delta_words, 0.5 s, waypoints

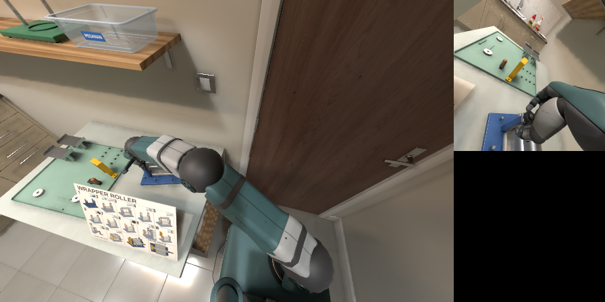R -433 641 393, 0 100 0, -84 0 54, 21, tips 15 22 124, 16 72 125, 6 44 74. Base. Camera 803, 0 80 60, 100 0 0

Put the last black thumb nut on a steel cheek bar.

R down 1 away 2 tipaway 0 open 1t500501500i499502501m500500500 B500500500
